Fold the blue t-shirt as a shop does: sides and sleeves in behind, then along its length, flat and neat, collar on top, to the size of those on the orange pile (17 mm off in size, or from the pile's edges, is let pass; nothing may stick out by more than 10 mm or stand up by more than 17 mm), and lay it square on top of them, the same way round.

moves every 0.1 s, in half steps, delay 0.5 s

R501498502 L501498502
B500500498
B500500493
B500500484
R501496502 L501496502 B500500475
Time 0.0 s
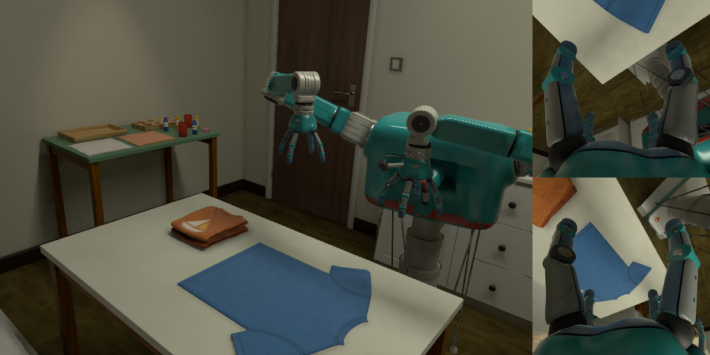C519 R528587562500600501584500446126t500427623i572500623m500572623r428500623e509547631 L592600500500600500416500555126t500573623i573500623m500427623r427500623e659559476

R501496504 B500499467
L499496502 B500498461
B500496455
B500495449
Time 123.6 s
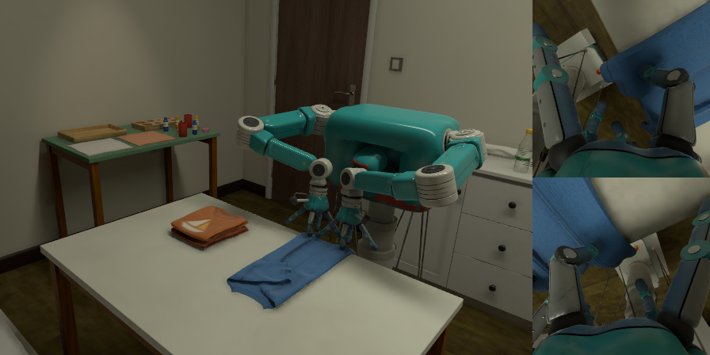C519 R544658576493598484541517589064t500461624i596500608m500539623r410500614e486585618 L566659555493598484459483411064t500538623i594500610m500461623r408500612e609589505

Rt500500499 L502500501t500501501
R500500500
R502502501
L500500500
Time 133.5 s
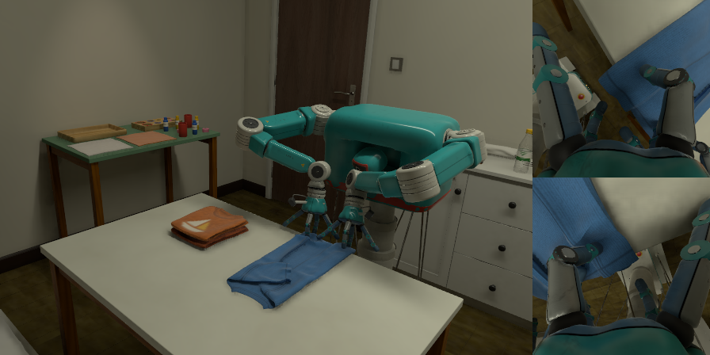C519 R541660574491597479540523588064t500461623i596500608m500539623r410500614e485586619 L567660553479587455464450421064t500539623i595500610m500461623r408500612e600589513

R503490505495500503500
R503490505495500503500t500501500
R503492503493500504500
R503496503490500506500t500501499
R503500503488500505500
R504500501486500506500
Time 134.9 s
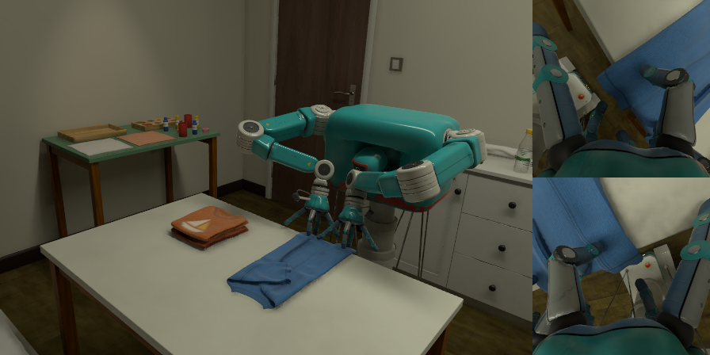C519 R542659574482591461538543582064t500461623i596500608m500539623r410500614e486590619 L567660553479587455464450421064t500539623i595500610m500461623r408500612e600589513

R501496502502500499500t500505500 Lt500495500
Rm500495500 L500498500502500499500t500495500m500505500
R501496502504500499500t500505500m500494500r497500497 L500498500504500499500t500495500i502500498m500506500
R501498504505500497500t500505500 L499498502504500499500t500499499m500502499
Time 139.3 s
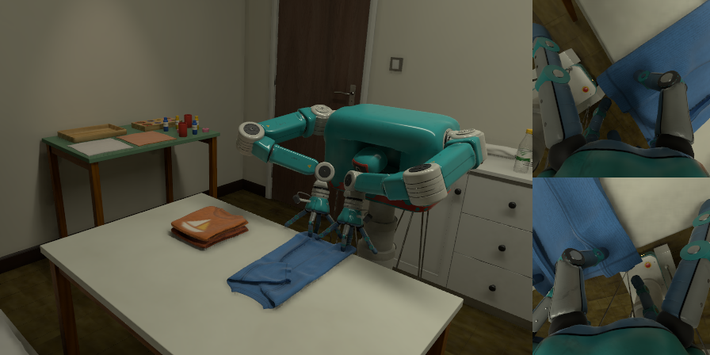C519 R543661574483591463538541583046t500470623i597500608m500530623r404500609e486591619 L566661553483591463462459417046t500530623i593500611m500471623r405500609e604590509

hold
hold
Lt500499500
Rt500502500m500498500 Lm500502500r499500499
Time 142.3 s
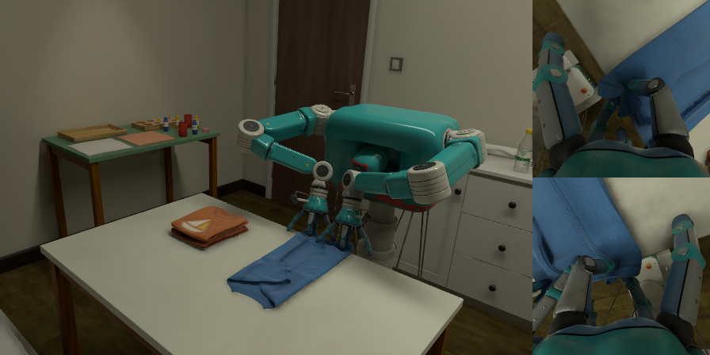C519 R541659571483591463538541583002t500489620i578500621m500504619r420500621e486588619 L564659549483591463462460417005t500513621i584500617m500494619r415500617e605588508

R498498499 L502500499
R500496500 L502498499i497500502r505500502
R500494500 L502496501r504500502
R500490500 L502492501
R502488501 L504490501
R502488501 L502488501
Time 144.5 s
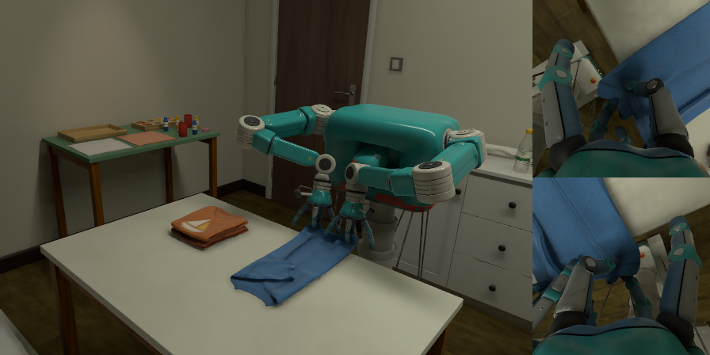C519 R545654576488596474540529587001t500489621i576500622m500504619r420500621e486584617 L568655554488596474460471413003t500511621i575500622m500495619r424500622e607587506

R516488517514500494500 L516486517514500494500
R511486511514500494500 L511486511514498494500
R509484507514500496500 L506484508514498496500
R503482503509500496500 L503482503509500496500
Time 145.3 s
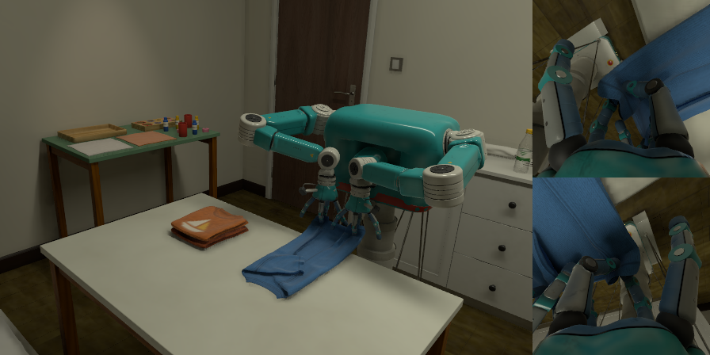C519 R552650583497600495542506591001t500489621i576500622m500504619r420500621e488581615 L575650561498600495459494409003t500511621i575500622m500495619r424500622e612588502

R492470492502500499500 L492468492502500499500
R489468489 L491468489
R486466484 L488466484
R483464479 L483464479
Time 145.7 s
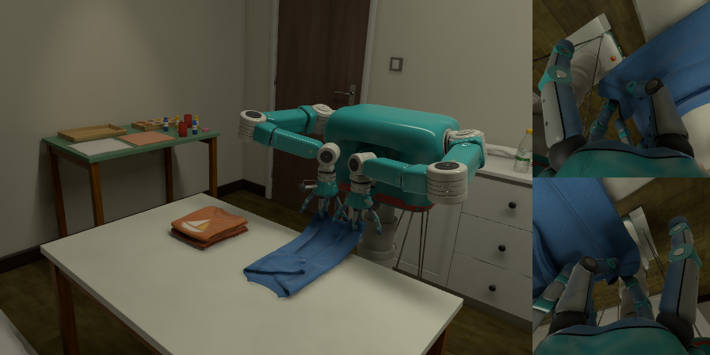C519 R552645583499600498542502591001t500489621i576500622m500504619r420500621e488579615 L575646561499600499459498409003t500511621i575500622m500495619r424500622e614585501

R480462476 L480462476
R476462473 L476462473
R473464470 L475464470
R473466470 L473466470
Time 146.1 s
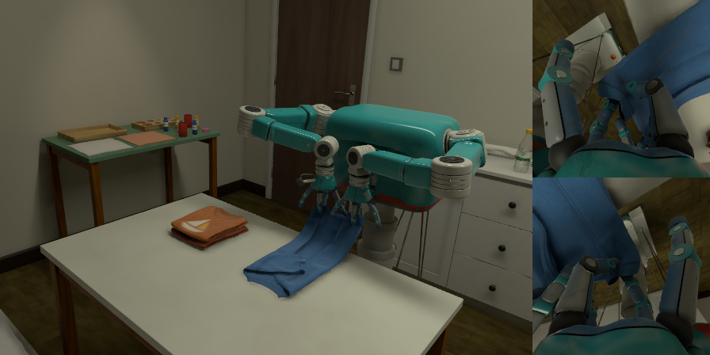C519 R549639580500600500542500591001t500489621i576500622m500504620r420500621e487574616 L572639558500600500459500409003t500511621i575500622m500495619r424500622e615581500

R475470470499502502500 L475470470
R475472470 L477472471
R475474472 L477474471
R476476473 L476476473
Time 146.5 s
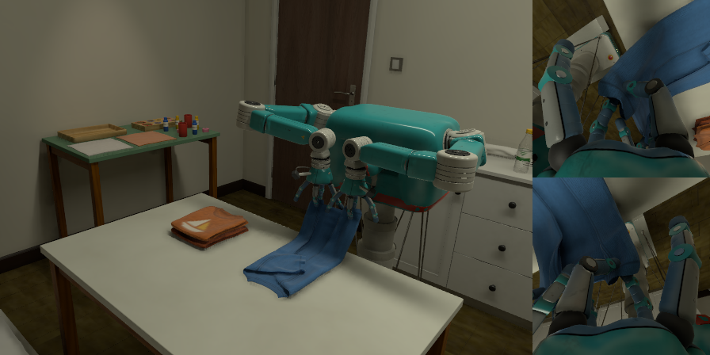C519 R545631575500600500541500591001t500489621i576500622m500504619r420500620e486570618 L567632552500600500459500409003t500511621i575500622m500495619r424500622e616576499

R476478473 L476476473
R475480472 L476478473
R473480470 L475480470
R475482470 L475484470
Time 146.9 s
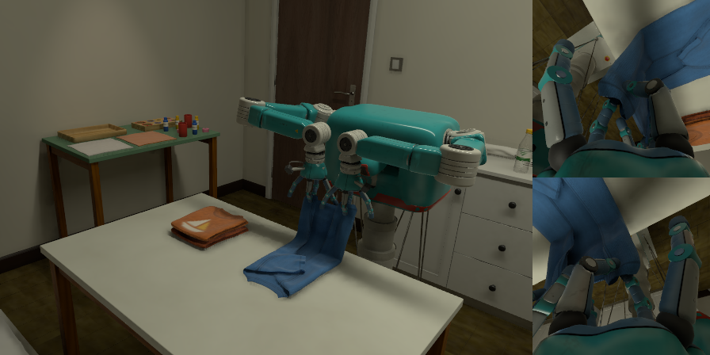C519 R539625568500600500542500591001t500489621i576500622m500504619r420500620e486567619 L562626546500600500459500409003t500511621i575500622m500495619r424500622e617573499

R476484473 L476486473
R486488484 L486490484
hold
hold
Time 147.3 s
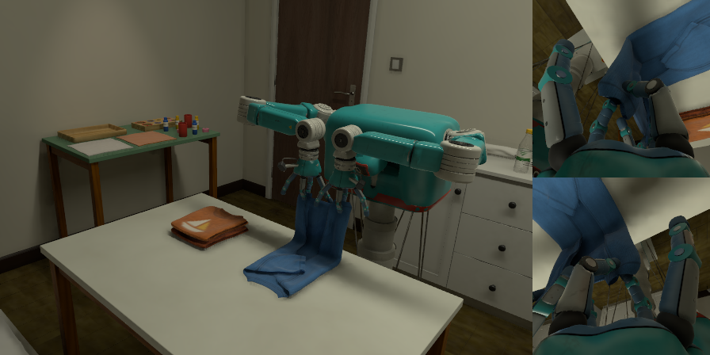C519 R533621561500600500542500591001t500489621i576500622m500504619r420500620e487565618 L556621539500600500459500409003t500511621i575500622m500495619r424500622e617571499

hold
hold
hold
hold
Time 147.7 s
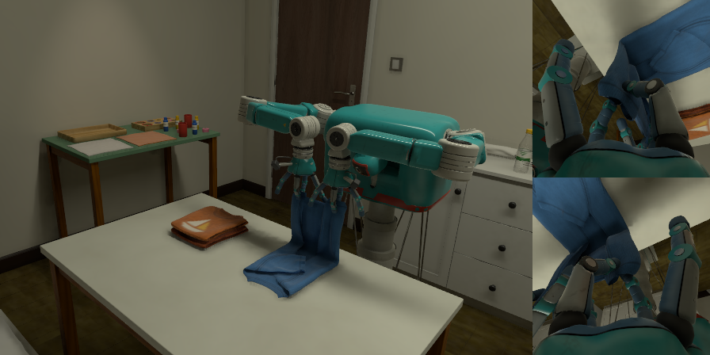C519 R529618556500600500542500591001t500489621i576500622m500504619r420500620e488565617 L552619534500600500459500409003t500511621i575500622m500495619r424500622e616570500

hold
B501500500
B510500500
B524500500
B537500500
B544500500
B543500500
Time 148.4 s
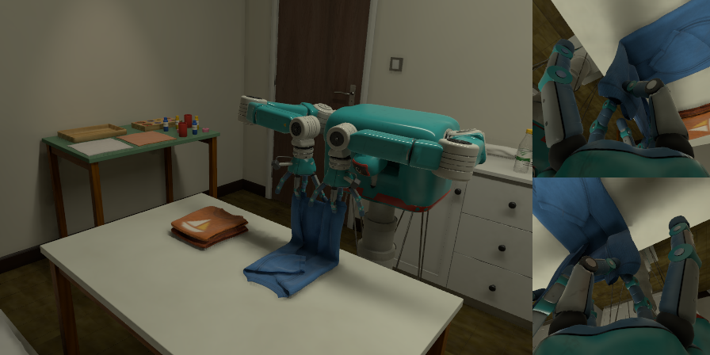C519 R529618556500600500542500591001t500489621i576500622m500504619r420500620e488565617 L552619534500600500459500409003t500511621i575500622m500495619r424500622e616570500

B536500500
B522500500
hold
hold
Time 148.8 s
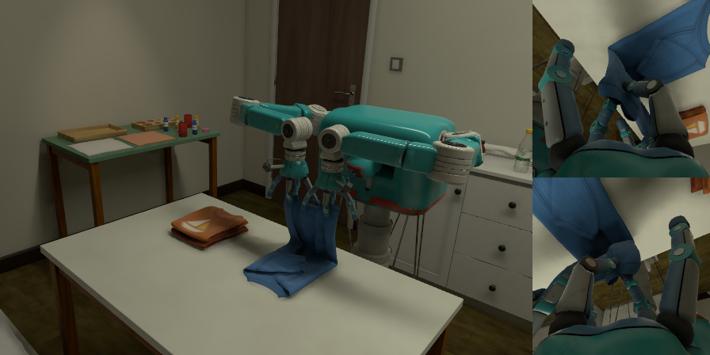C519 R521618547500600500542500591001t500489621i576500622m500504619r419500620e481565610 L543619525500600500459500409003t500511621i575500622m500495619r424500622e609570493

hold
hold
hold
hold
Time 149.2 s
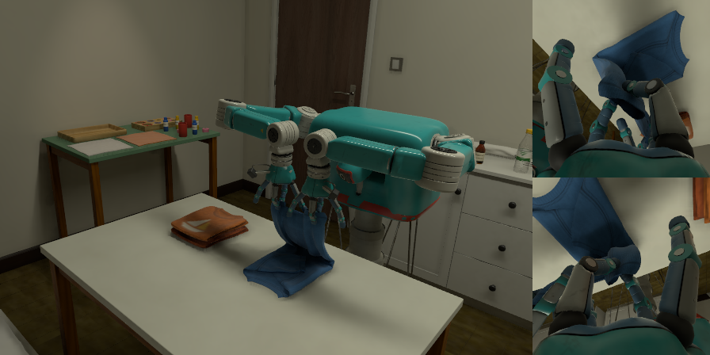C519 R512619538500600500542499591001t500489621i576500622m500504619r419500620e472565599 L535619515501600500459500409003t500511621i575500622m500495619r424500622e599570482

hold
hold
hold
hold
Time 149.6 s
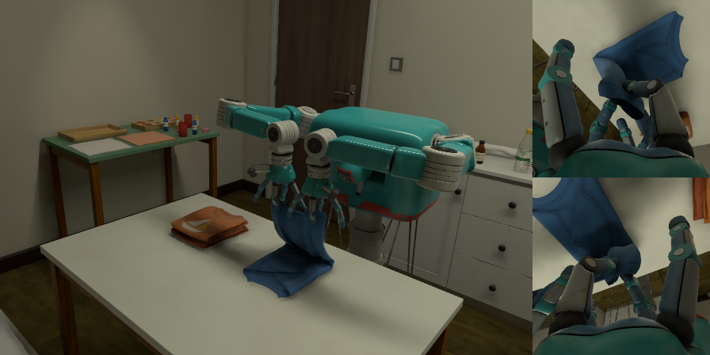C519 R512618538500600500542500591001t500489621i576500622m500504619r419500620e471565599 L535619515500600500459500409003t500511621i575500622m500495619r424500622e599570481

hold
R500498500 L500498500
R494502490502500499500 L494502490502500499500
R489508480504500499500 L488508482504500499500
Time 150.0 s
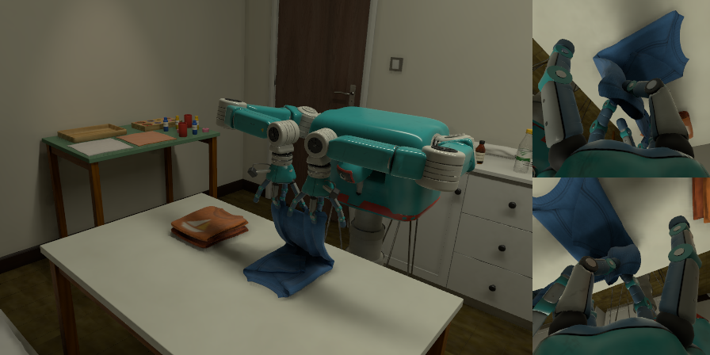C519 R512618538500600500542500591001t500489621i576500622m500504619r419500620e471565599 L535619516500600500459500409003t500511621i575500622m500495619r424500622e599570482

R484512477504500499500 L486512477504500499500
R486514477504500499500 L486512477504500499500
R485514479504500499500 L486512482504500499500
R485516479504500499500 L486514482504500499500
R487518480504500499500 L487518480505500497500
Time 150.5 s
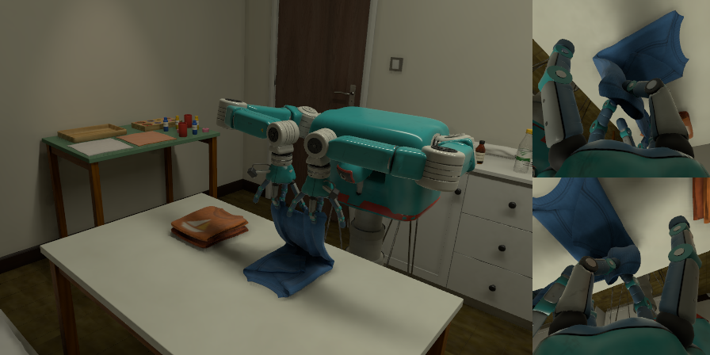C519 R512619537501600501542499591001t500489621i576500622m500504619r419500620e472565598 L535619515501600501458501409003t500511621i575500622m500495619r424500622e599570482

R487520480505500497500 L487520480505500497500
R487522480 L487522480504500499500
R487526480504500499500 L487526480504500499500
R487528480505500497500 L487528480505500497500
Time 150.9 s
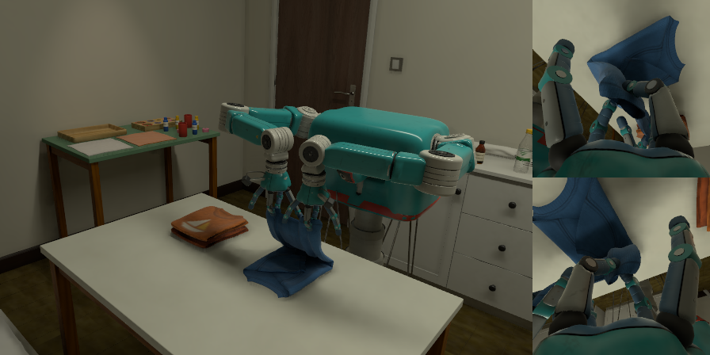C519 R509622532502600505542495591001t500489621i576500622m500504620r419500620e474568594 L531623510502600504459505409003t500511621i575500622m500495619r424500622e598573482

R487530480505498497500 L489530480505500497500
R486530484504498499500 L488530484505500497500
R490530485506500500500 L490530485505500497500
R491528487505500497500 L491528487504500499500
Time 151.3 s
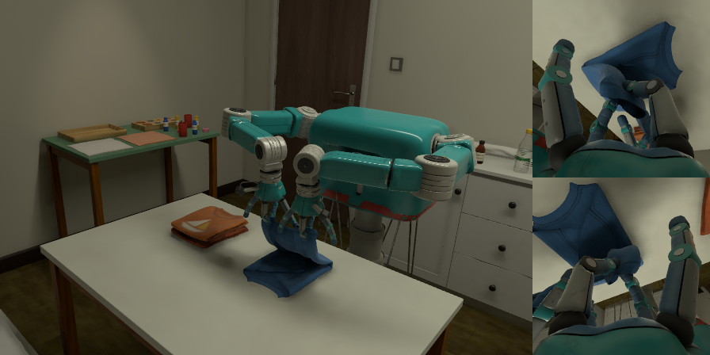C519 R505627527504600508542491590001t500490621i576500622m500504620r419500620e476572591 L528628505503600508459509409003t500511621i575500622m500495619r424500622e597576483

R491528487504500499500 L491528487504500499500
R491526489504500499500 L493528488504500499500
R493526490 L494528490502500499500t500489494
R494526492502500499500 L494524490502500499500
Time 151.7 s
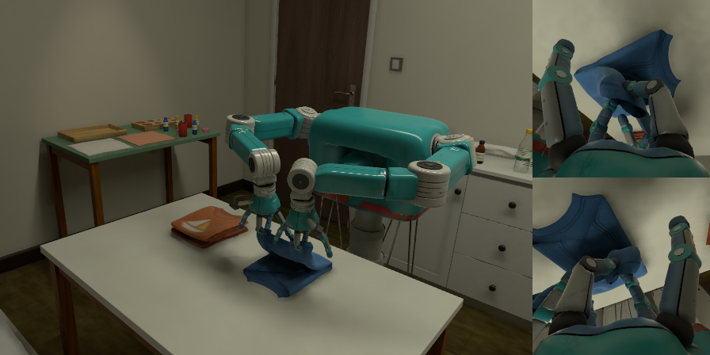C519 R502634523506599512541486590001t500490621i576500622m500504620r419500620e479577586 L525635501506599513459514410003t500511621i575500622m500495619r424500622e594581484

R495522495504500499500 L495522495502500499500m500514491
R497518495 L497518495502500499500
R497516495 L499516496
R497514497 L499514498t500489494
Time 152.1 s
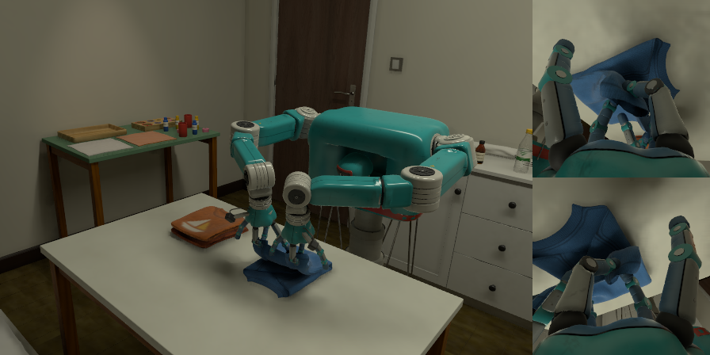C519 R500641520507598517541482589001t500490621i576500622m500504620r419500620e483581582 L523642498507598516459518411003t500511621i575500622m500495619r424500622e592585486

R499512498e507502496 L499514498
R500510500 L499510498
R500508500 L500506500m500515490
Lt500489493
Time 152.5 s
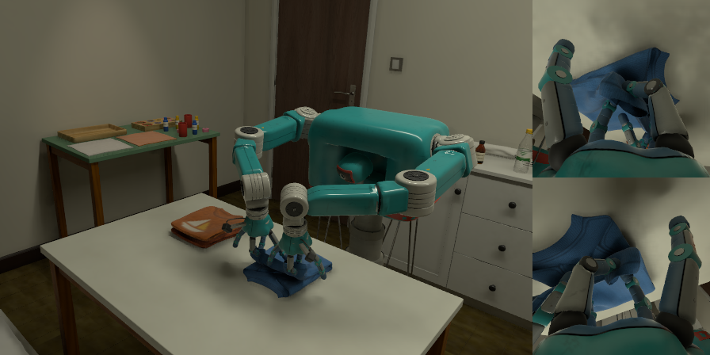C519 R499647518508598519541479589001t500490621i576500622m500504620r419500620e487585580 L521647496509598519459520411003t500510621i575500622m500494619r424500622e589588488

L500500500
hold
hold
hold
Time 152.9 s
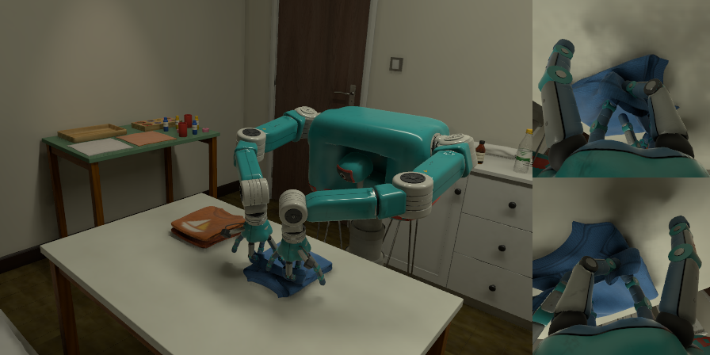C519 R499650517508598519541479589001t500490621i576500622m500504620r418500620e488586579 L521651495509598519459521411003t500510621i575500622m500494620r424500622e589590490

R500498500496500501500m500485490r496500498 L502498501498498501500
R500500500491500502500t500507496i505500497m500491494 L500500500493498502500t500493496i506500497m500509494r495500498
R498502499491502504500t500499500i512500493m500503500r491500494 L498500499493500504500t500501500i512500494m500498500r486500492
R497500497493500504500t500493502i516500490m500512503r488500491 L497500497493500504500t500507502i516500491m500489503r485500490
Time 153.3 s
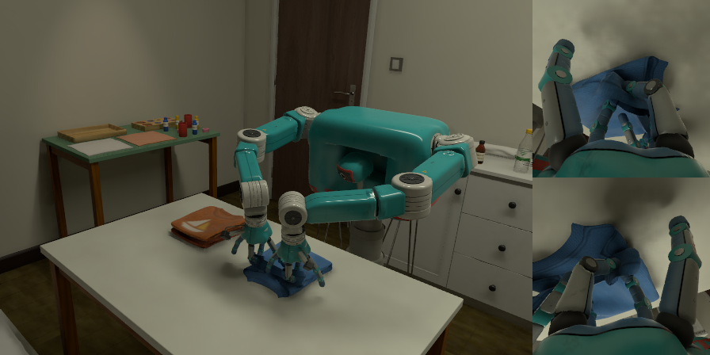C519 R499651517508598519541479589001t500490621i576500622m500504620r418500620e488587579 L521652495509598519459520411003t500510621i575500622m500494620r424500622e588590490

R499500496493500504500t500492502i514500491m500514503 L499500496491500504500t500508502m500488503r484500489
R497502497491500504500t500493502i510500492m500513503r494500495 L497500497491500504500t500507502i511500492m500488504
R495502496491500504500t500497501i506500495m500506502r497500497 L495500495491500504500t500503501i507500494m500495502
R493500494493500504500m500501501r498500498 L493500494493500504500
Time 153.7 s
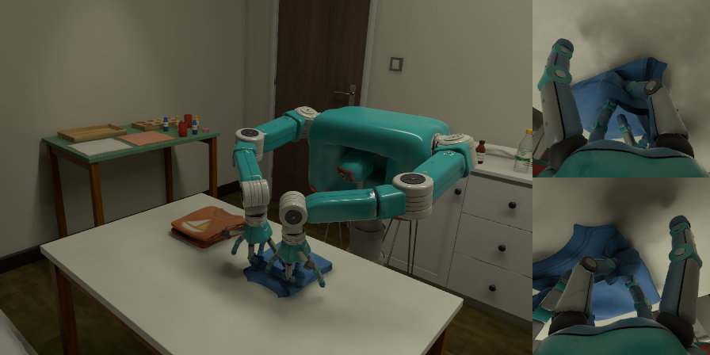C519 R498652517507599515541483590002t500489621i578500621m500505620r416500618e487586580 L520652495507598516459517410003t500510621i577500621m500494620r422500621e589590489

R494500492493500504500t500501500 L494500490493500504500m500501500
R493500490493500502500 L493500490491500504500i503500497
R489500489496500501500 L491500489i503500497
R489498487498500501500 L489498487498500501500
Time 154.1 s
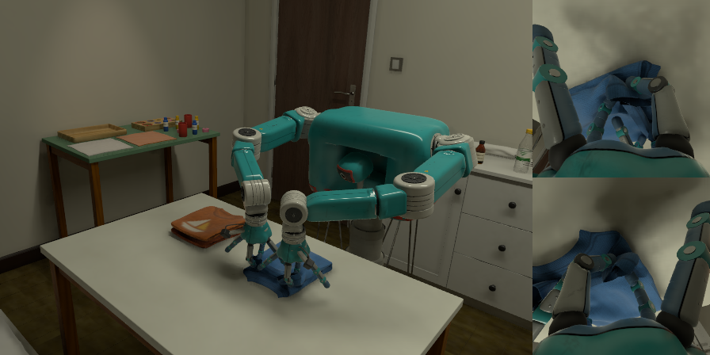C519 R497653515504600509542490590022t500482623i593500611m500518623r405500610e485586582 L520653494504599509459510409023t500518623i593500611m500482623r405500609e589590489

R490496485495500503500 L488498484498500501500
R486496484493500504500 L488496484495500503500
R485496486493500504500 L488496484493500504500
R488496484493500504500 L488498484491500504500
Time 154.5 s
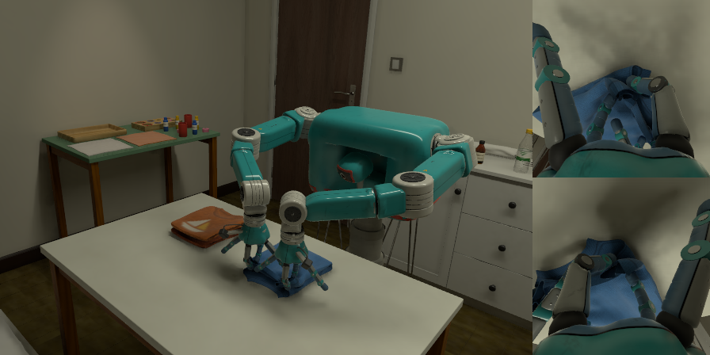C519 R495653513502600504542496591022t500482623i596500609m500518623r404500609e484587582 L518654491502600503459504409023t500518624i593500611m500482624r404500609e589589489

R488496484493498504500 L488498484491500504500
R486496484493500502500 L488496484493500504500
R488496484493500502500 L488496484493500504500
R489496487493500504500 L489496487493500502500
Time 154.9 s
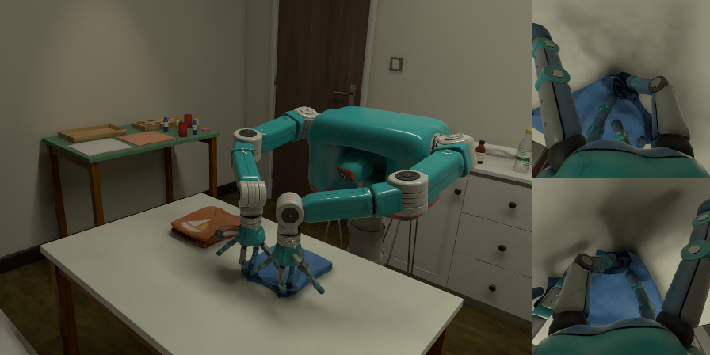C519 R492653509500600500542500591022t500482623i596500609m500518623r404500609e485587581 L515654488500600501459501409023t500518624i593500611m500482623r404500609e587589491

R491492489 L491492489496500501500
R492486492 L492486492
R495478495 L497478495
R498472499 L500472500
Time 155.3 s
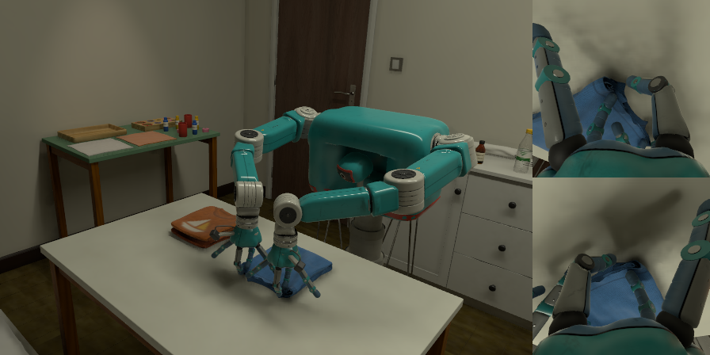C519 R489653505498600495542506590022t500482623i596500609m500518623r404500609e486587580 L512654484497600495459494409023t500518624i593500611m500482623r404500609e585589493

R501468502 L501468502
R505468505 L505468505
R508474508e489476509 L508472508
R509480511e487484509 L509480511
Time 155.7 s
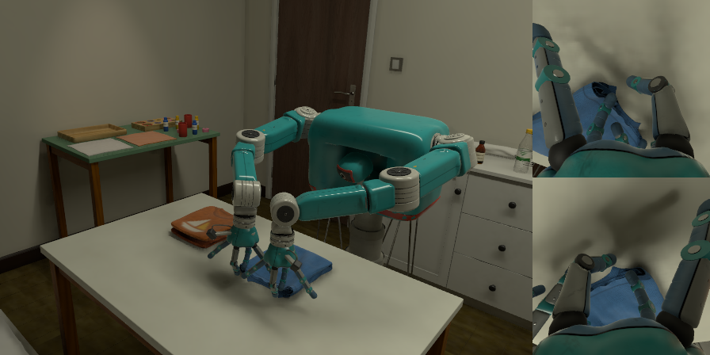C519 R487652503497600492542508590022t500482623i596500609m500518623r404500609e488587579 L509652481497600492459492409023t500518624i593500611m500482623r404500609e583588495

R506486508e492496508 L506488508
Re499496504
hold
hold
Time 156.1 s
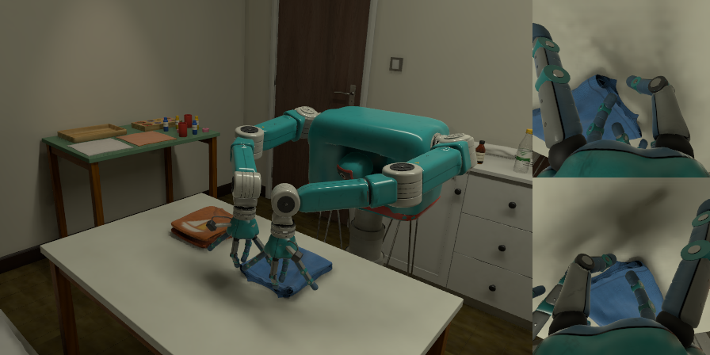C519 R487646503497600492542509590022t500482623i596500609m500518623r404500609e487584580 L510646481497600492459491409023t500518624i593500611m500482623r404500609e583585494

hold
L502496501
R511496513t500492500m500508500 L509494513t500507500m500492500
R528494535498500499500t500489500m500511500 L524492534498500501500t500510500m500489500
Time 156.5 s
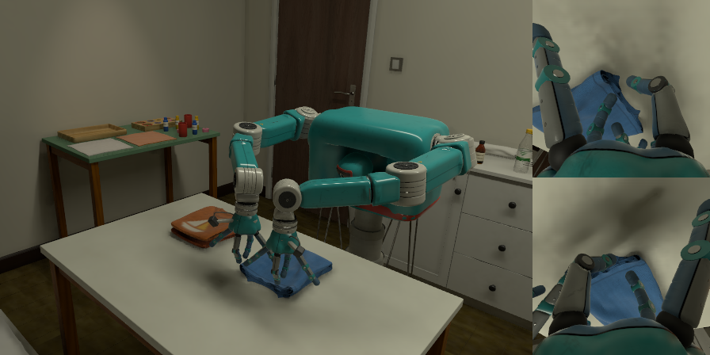C519 R488644504496600492542509590022t500482623i596500609m500518623r404500609e485581581 L511644482497600492459491409023t500518624i593500611m500482623r404500609e585583492

R537494548 L537492548
R540494551498500501500 L540492551498500501500
R540494549498500501500 L538494548498500501500
R538494548498500499500 L535496547
R537496548498500499500 L535496547498502501500
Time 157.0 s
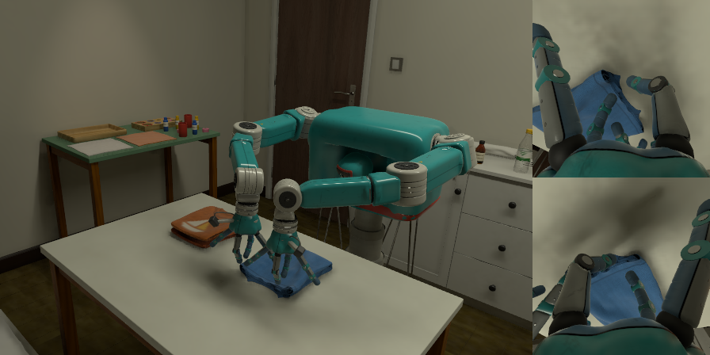C519 R489644505496600492542509590024t500481623i596500609m500519623r404500609e484581582 L511644484497600492459492409025t500519624i593500611m500481623r404500609e586583491

R533496545498498499500 L533496545
R532496542498498499500 L532496542
R532496540498500499500e490490514 L529496539498500501500
R531498538 L529496539
